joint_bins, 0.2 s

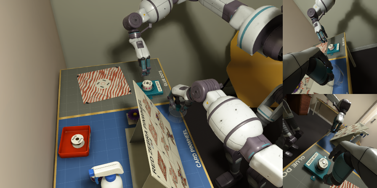R joints 50 97 -32 105 -50 68 103, 519 -516 129, 0 0 -100, 20 98 -1, 64, tips 22 16 153, 30 101 154, 5 100 154. L joints 108 27 -87 122 71 -53 18, 511 -181 121, 0 -8 -100, -17 98 -8, 11, tips 22 -43 153, 30 -75 154, 6 -75 153. Torso joints 438. Base. Camera 1068 479 986, -35 -65 -68, -88 48 -1

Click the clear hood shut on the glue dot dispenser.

129 128 127 108 134 138 115 139 128 128 128 128 128 128 128 128 128 126 111 131 125 111 125 151 0 128 125 126 128 130 126 128 130 128 129 128 128 128
